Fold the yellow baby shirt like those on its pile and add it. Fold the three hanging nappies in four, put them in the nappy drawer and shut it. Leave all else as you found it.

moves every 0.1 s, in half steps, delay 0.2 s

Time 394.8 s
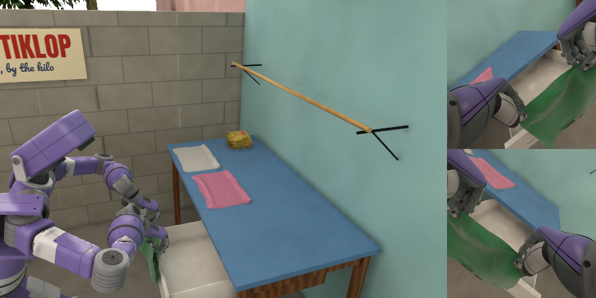C525 R440734514497600498591504541000t522544622i521561625m504556624r487554621e423678429 L426734554496600499403496476000t516458623i519443625m504444625r488448621e358690610

R531508511 L533508513502500496500
R529510511502500496500 L529512511501500494500
R529514511t498525487 L527514509
R526518508502500496500 L525518509500500497500
R525524509 L525524509500500497500e506504495
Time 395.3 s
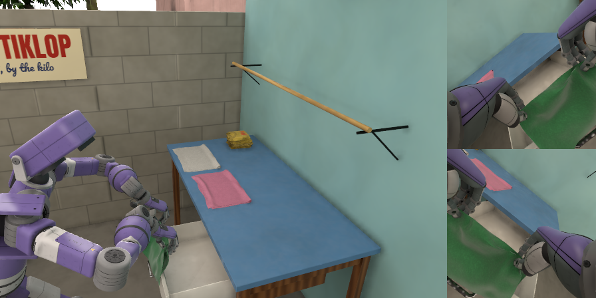C525 R449737517500600500591500541000t522544622i521561625m504556624r487554621e424680431 L435737557500600500403500476000t516458623i519443625m504444625r488448621e360691608

R526528510502500496500 L526528510502500496500
R526530510 L527530509
R526532508i499480492 L526532508500500497500
R525534506502500499500e500510513 L525534509500500497500
R523534507502500496500e501510514 L522534508500500497500
